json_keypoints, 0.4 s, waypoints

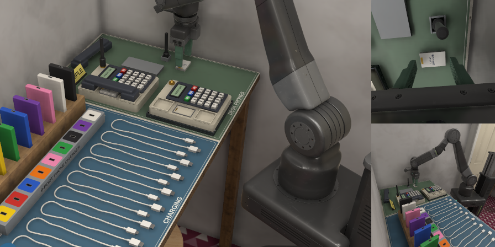R 596 -91 34, 0 0 -100, 37 -93 0, 60. Base. Camera -466 1027 1013, 53 -57 -63, -71 -70 3
{"arm": {"points": [596.0, -91.6, 154.4, 581.3, -54.3, 34.5, 610.7, -128.2, 34.3]}, "base": [0.0, 0.0, 0.000]}

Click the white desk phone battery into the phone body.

{"arm": {"points": [595.6, -92.3, 137.0, 580.9, -54.9, 17.1, 610.3, -128.8, 16.9]}, "base": [0.2, 0.0, 0.000]}
